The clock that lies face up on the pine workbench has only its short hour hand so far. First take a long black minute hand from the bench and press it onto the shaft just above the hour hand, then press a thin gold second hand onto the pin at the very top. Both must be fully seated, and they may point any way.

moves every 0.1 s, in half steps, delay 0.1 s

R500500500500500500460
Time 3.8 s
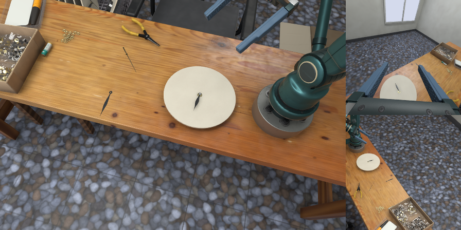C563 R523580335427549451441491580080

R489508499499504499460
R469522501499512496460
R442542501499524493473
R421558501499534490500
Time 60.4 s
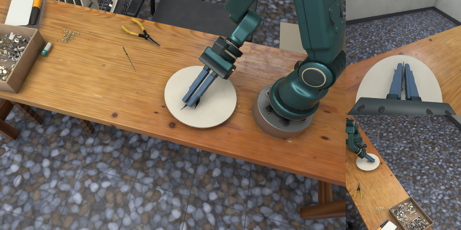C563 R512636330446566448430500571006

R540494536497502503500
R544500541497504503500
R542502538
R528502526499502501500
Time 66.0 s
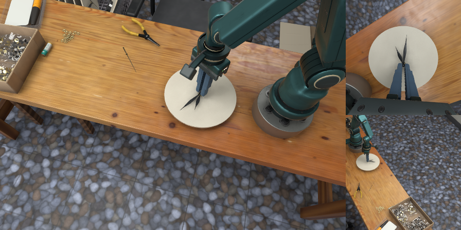C563 R522637339500600500432500573006

R500504500
R500510500
R501512501
R501512501
R501514501
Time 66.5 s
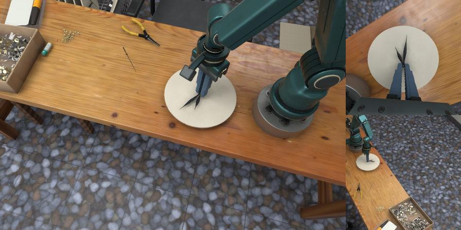C563 R522638339500600500432500573006

R501516501
R501520501
R501524501
hold
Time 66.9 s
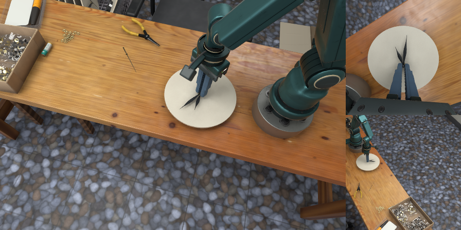C563 R522638339499600500432500573006

hold
hold
R501524501500512500500
R501524501500524500500
R501524501501532499500
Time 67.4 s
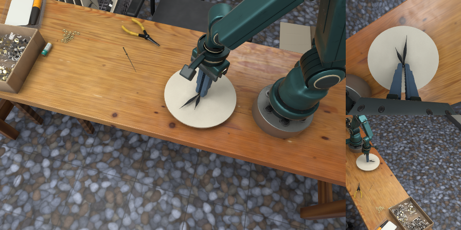C563 R522638339499600500434500575006

R501524501500536497500
R501524501500536497500
R501524501500538500500
R501524501500538500500
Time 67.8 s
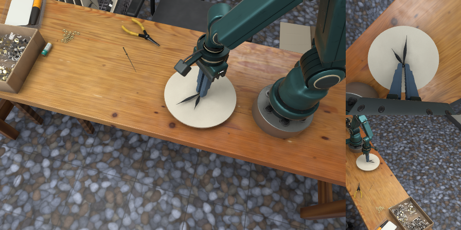C563 R522638339500600500450500586006

R501524501501538499500
R501524501501536499500
R501524501501534499500
R501524501500526500500
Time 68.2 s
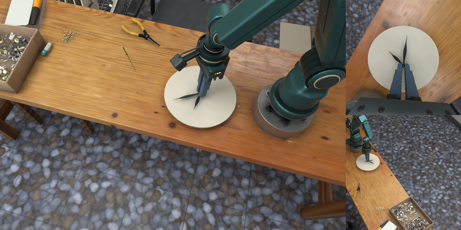C563 R522638339500600500471500596006

hold
hold
R501524501501502499500
hold
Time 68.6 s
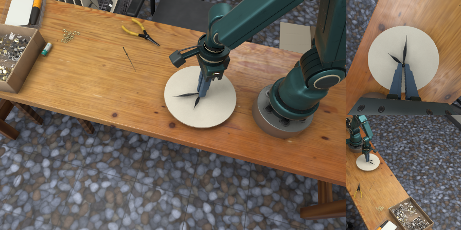C563 R522638339499600499477500597006

hold
hold
R501516501
R501508501
R500500500
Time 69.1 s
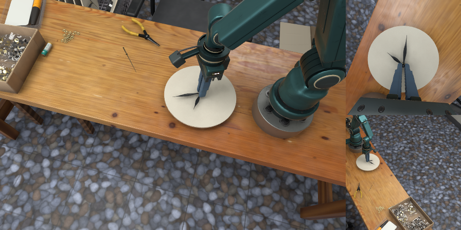C563 R522638339499600500477500597006

R500492500
R500490500
hold
hold
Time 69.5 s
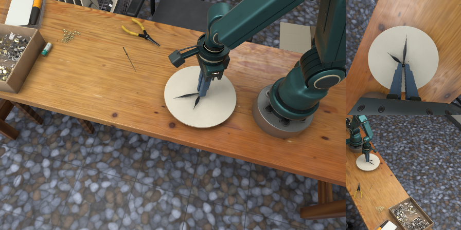C563 R522637339500600500477500597006

hold
hold
R478500496500500500507
R458502492500502500500
R448508490
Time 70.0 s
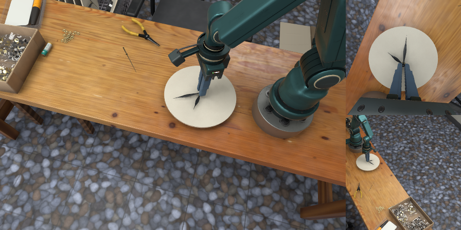C563 R522636339500600500477500597011

R452512489
R468514494
R483514496
hold
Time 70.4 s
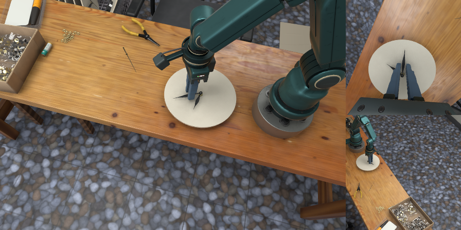C563 R514638338500600500478500598013

hold
hold
hold
R500502500
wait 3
